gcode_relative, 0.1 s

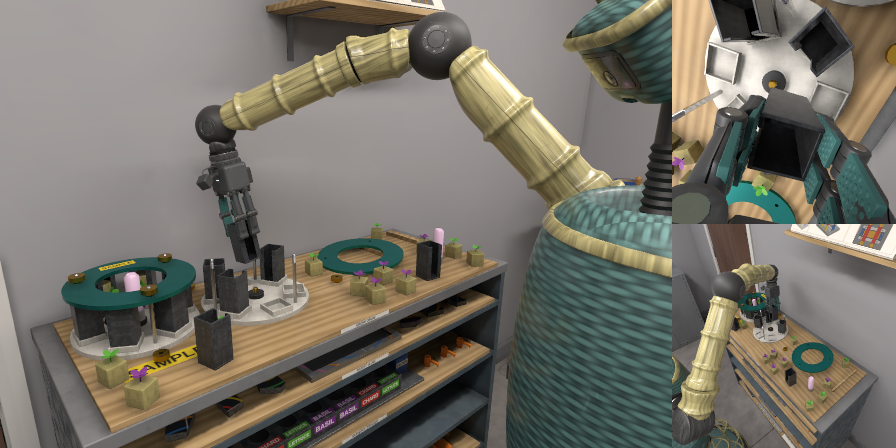R 818 -10 1058, -15 -9 -98, 97 -22 -13, 44. Base. Camera 46 690 1362, 56 -78 -28, -81 -59 0

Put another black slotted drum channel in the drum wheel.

G91 G1 X6.8 Y-0.2 Z-7.1 A-0.2 B-0.4 C-0.7 S37.7
